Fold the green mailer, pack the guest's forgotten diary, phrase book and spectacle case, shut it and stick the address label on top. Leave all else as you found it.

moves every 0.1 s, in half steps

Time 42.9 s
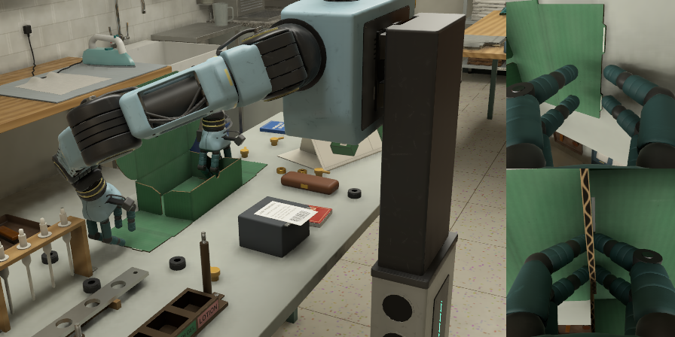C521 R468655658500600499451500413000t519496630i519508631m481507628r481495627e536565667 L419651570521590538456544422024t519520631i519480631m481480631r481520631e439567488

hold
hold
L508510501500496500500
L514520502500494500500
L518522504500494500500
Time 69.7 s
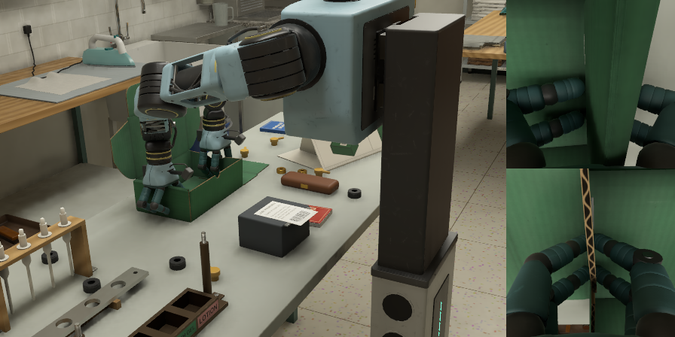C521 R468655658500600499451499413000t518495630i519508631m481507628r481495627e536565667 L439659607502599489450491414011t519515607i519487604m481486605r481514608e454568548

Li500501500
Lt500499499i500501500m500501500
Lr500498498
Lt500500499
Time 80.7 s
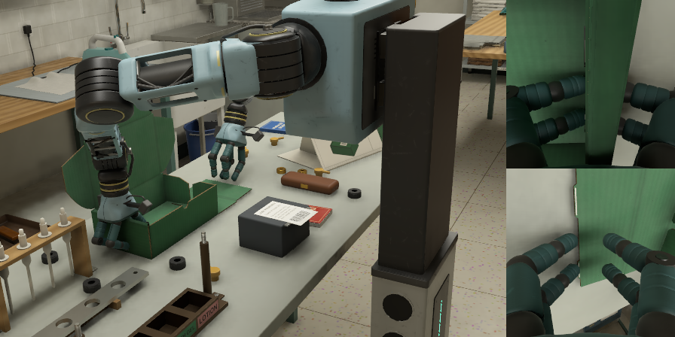C521 R474651650478590462455456422024t519480631i519520631m481520631r481480631e554567671 L422660565503600494448497415003t519510607i519491608m481490608r481509608e435558509

hold
R497510494500502500500
R497520490
R494522483
R492516481500502500500
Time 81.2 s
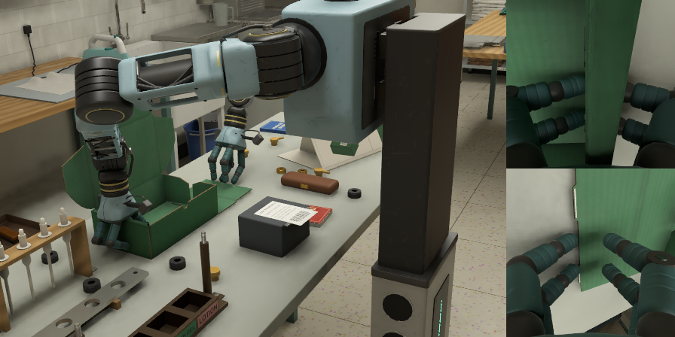C521 R473654649477590462454456423024t519480631i519520631m481520631r481480631e553568671 L422660565503600494448497415003t519510607i519491608m481490608r481509608e435558509

R489508478
R489504476
R489500478t500500501
R490496481
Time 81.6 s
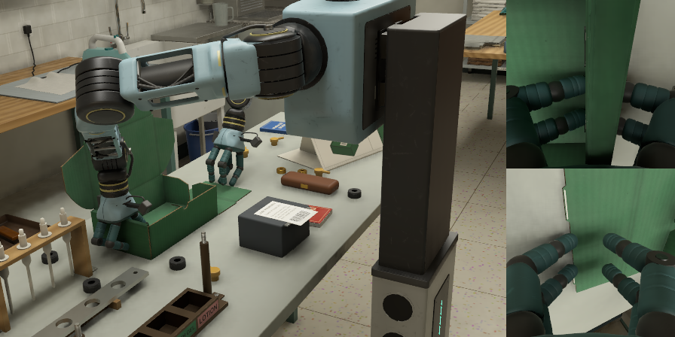C521 R472654647477590463453457423024t519480631i519520631m481520631r481477631e552569671 L422660564503600494448497415003t519510607i519491608m481490608r481509608e435558509

R492488483i500498500m500499500r500502500
R492476483500498498500t500505498i500493498m500494498r500508498
R489460478504498497500t500508498i500491498m500491498r500512497
R483446472509500495500t500509497i500493498e487470506
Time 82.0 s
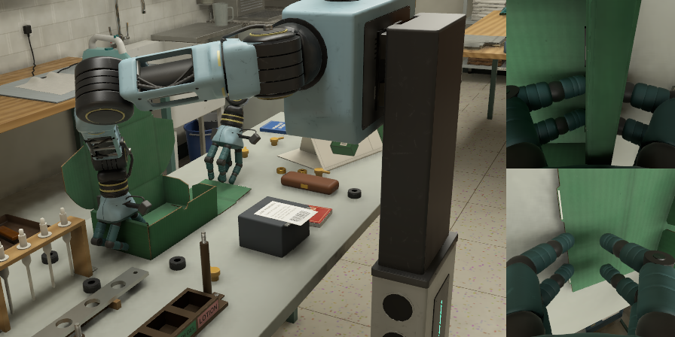C521 R471650646478591465453458422022t519477632i519515630m481516630r481474632e552567671 L422660564503600494448497415003t519510607i519491608m481490608r481510608e435558508

R475442459511500495500 L503516494
R468442448511498493500m500498499
R465452439509498493500t500498501i500508502m500508502r500509499
R465462441507498495500m500508502r500514499
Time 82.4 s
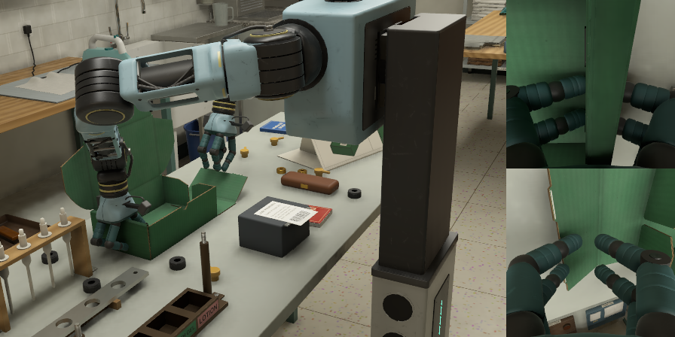C521 R468640640482594473451467419012t519484630i519512629m481513629r481467632e547562671 L421660564503600494448497415003t519510607i519491608m481491608r481510608e435558508

R477472459502498496500r500518498
R494478487r500524497
R517496524492498501500r500528495
R534516553487498504500r500523495
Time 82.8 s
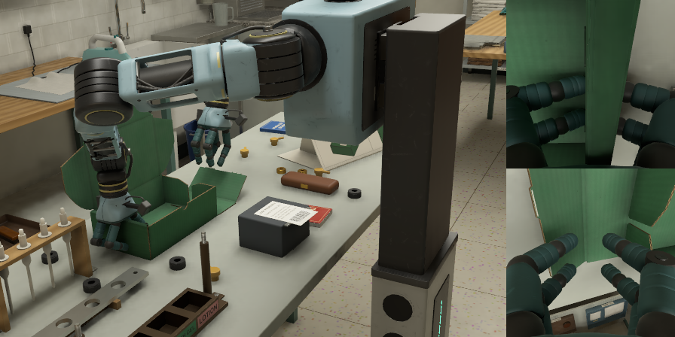C521 R466636637484595474451469419023t519480631i519519631m481519631r481481631e545560671 L421660564503600494448497415003t519510607i519491608m481490608r481509608e435558508

R544546570485498508500r500504499
R540572567483498510500r500494502
R525582541485500510500r500491502e521528497
R506574513r500493502e499528492
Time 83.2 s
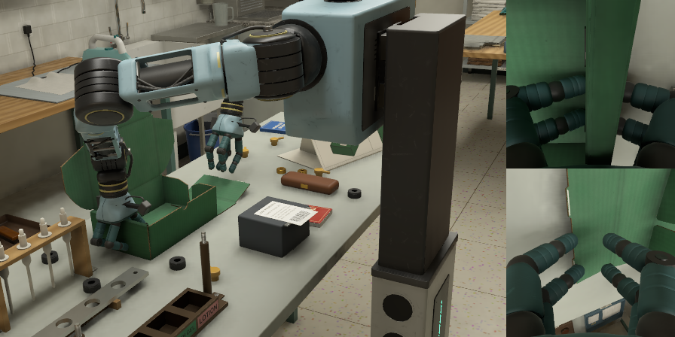C521 R473646648479591464453459422023t519480631i519520631m481520631r481484630e554565672 L421660564503600494448497415003t519510607i519491608m481490608r481510608e435558508

R490544483e483518492
R480516465
R475482459506500497500
R472462452513500492500r500503499
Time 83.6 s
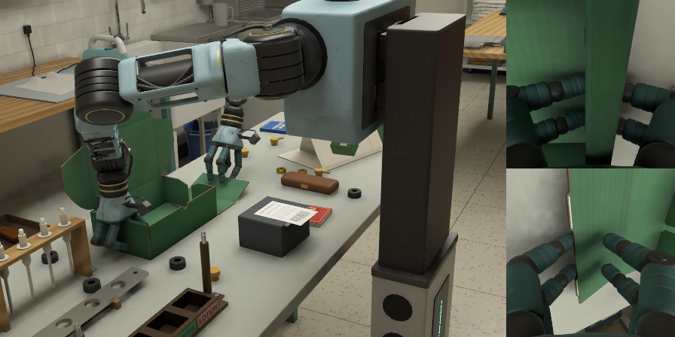C521 R471651645478591464453458423024t519479631i519520631m481520631r481479632e551567671 L421660564503600494448497414003t519510607i519491608m481491608r481510608e435558509

R468452450522500487500
R465456443529500481500
R462468437537500476500
R463482439541500475500
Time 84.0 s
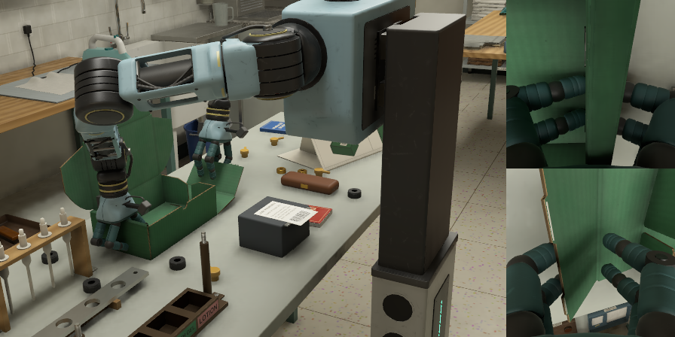C521 R466644636488597479450475417024t519479631i519520631m481520631r481479631e540563669 L421660564503600494448497414003t519510607i519491608m481491608r481510608e435558508

R473492456532500482500e416484465
R485496476t500502499
Rr500503500
hold
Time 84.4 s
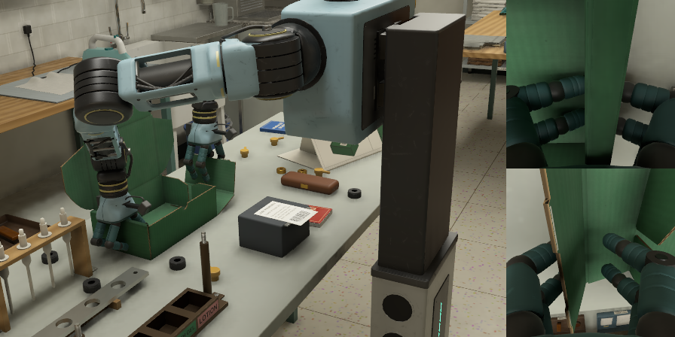C521 R463643631495600493448492415025t519478631i519520631m481520631r481478631e530561665 L421660564503600494448497414003t519510607i519491608m481491608r481510608e435558509

Rt499503499
Rt500501499i500495500m500495500r500502499
Rr500501499
Ri500495500
